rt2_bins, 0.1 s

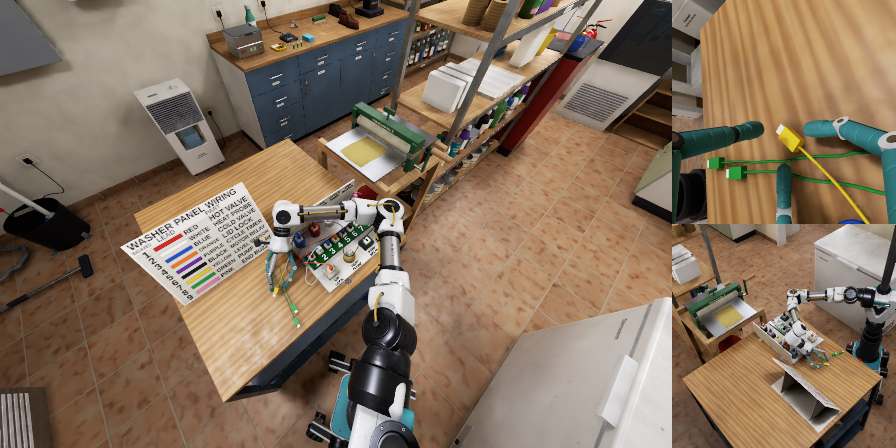R 493 -286 34, -7 70 -71, 7 -70 -71, 44, tips 0 -29 200, 25 14 199, -25 14 199. Base. Head -71 56. Camera 180 -78 903, 18 -53 -83, -95 -32 0

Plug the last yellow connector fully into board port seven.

0 128 130 125 128 128 126 204 128 129 128 127 128 128 129 128 128 128 128 128 128 128
